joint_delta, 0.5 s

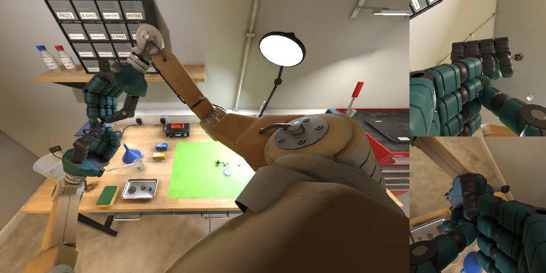R joints 48 30 98 -100 104 -159, 572 -108 461, 14 72 -68, 86 25 45, 0, tips 0 -14 181, 43 10 183, 14 10 183, -14 10 183, -43 10 183. L joints 39 -2 45 134 -90 40, 575 -64 410, -5 -74 67, -58 57 58, 0, tips 0 16 180, 43 -6 183, 14 -6 183, -14 -6 183, -43 -6 183. Torso joints 690. Camera 79 -61 731, 49 -51 -70, -72 -70 0

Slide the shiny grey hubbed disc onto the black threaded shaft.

R500501503502500503501t500507497i500497499m500497499r500497499l500497499 L500500501499501500500t500496498i500502499m500505497r500502499l500502499
